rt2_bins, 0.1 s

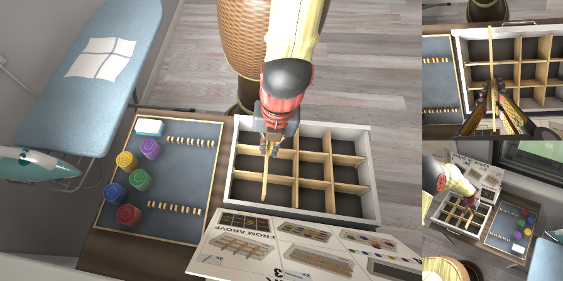R 519 -181 149, 0 0 -100, 39 92 0, 5. Camera 773 -332 728, -49 1 -87, 22 97 -11

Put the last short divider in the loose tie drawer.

0 128 128 126 128 128 129 255
